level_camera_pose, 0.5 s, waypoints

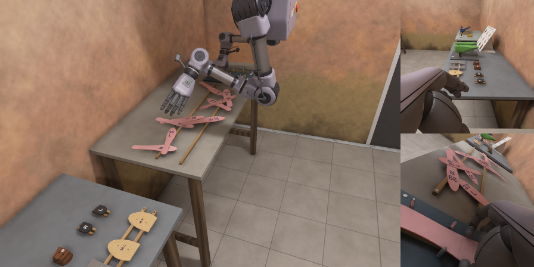R 88 806 1739, 5 100 -4, -51 -1 -86, 19, tips 15 23 108, 23 69 110, 5 44 69, -12 41 61, -27 39 55. L -184 575 1031, -61 79 4, 13 5 99, 96, tips 15 12 123, 26 -105 124, 5 -106 125, -16 -106 122, -40 -102 103. Base. Camera 1628, -5 58 81, 100 9 0
R522701685505600496449499414019t500500500i500500500m500500500r500500500l500500500 L454644508439579504513505599096t500500500i500500500m500500500r500500500l500500500 B500500500

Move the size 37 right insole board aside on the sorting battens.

R522701684505600496449499414029t500493500i500507500m500500504r500499504l500499503
